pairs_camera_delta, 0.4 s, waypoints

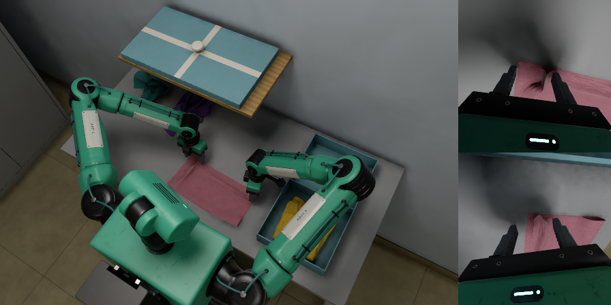R 96 146 1545, -3 54 84, -29 80 -53, 64. L -141 21 1654, 3 57 82, 86 41 -31, 64. Base. Camera 1452, -8 -50 -86

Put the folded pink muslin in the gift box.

R: position x=-3 y=-19 z=-34 rotation rx=+4.4 ry=+2.1 rz=-1.7 grip=-4 | L: position x=-1 y=-20 z=-41 rotation rx=+4.5 ry=+1.8 rz=-1.5 grip=-4 | base forward=+0 left=+0 turn_left=+0.0
